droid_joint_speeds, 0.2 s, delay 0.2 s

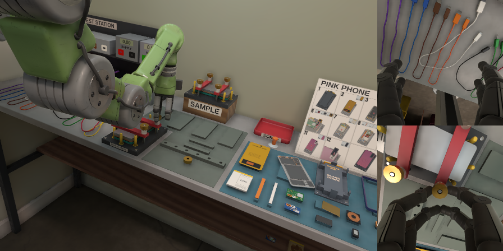R joints -16 21 25 69 117 152 103, 562 -60 82, 0 0 -100, 87 50 0, 20, tips 18 -18 146, 18 18 146, -18 6 141, -18 -6 141. L joints 34 9 74 24 128 137 -146, 496 480 146, 0 0 -100, 50 -87 0, 126, tips 18 74 147, 18 -74 147, -18 -74 147, -18 74 147. Torso joints 746. Base. Camera -122 -545 498, 77 43 -46, 54 -84 11

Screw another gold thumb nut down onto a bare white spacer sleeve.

[-0.03, 0.04, -0.29, 0.36, -0.30, 0.33, 1.82, 0.96, 0.000, 0.000, 0.000, 0.000, 0.000, 0.000, 0.000, 0.000, 0.000, 0.000, 0.000, 0.000, 0.00, 0.00, 0.00, 0.00, 0.00, 0.00, 0.00, 0.00, 0.000, 0.000, 0.000, 0.000, 0.000, 0.000, 0.000, 0.000, 0.000, 0.000, 0.000, 0.000, 0.000, 0.000, 0.000, 0.00]
